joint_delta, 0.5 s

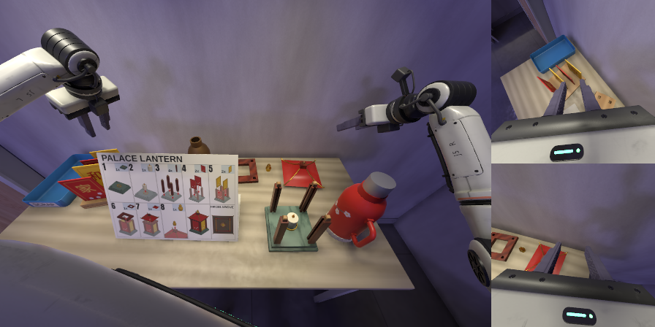R joints 62 19 -29 68 -136 74 -5, 743 -169 264, 64 31 -71, 43 -90 0, 60. L joints 70 79 -54 101 -127 110 90, 421 606 298, 9 56 -83, 99 -16 0, 34. Torso joints 395. Base. Camera 147 25 586, 67 22 -71, 31 -95 0

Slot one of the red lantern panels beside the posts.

R501500500500500501500500 L525442433274443494587500 B500500500
